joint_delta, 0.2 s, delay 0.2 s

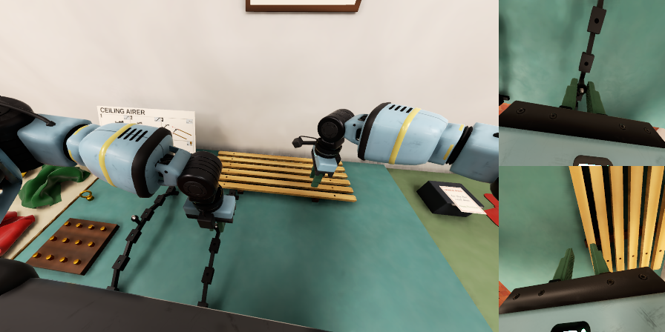R joints 119 25 -108 77 100 -77 -40, 580 -156 132, -1 0 -100, 100 -1 -1, 31. L joints 121 36 -111 125 88 -73 88, 375 131 120, -1 -1 -100, 1 -100 1, 17. Torso joints 445. Base. Head 8 44. Camera 173 12 562, 71 10 -69, 14 -99 0

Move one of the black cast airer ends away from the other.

R411379505248505524375500 L475329538402522494574483 T502 B500500500 E501500
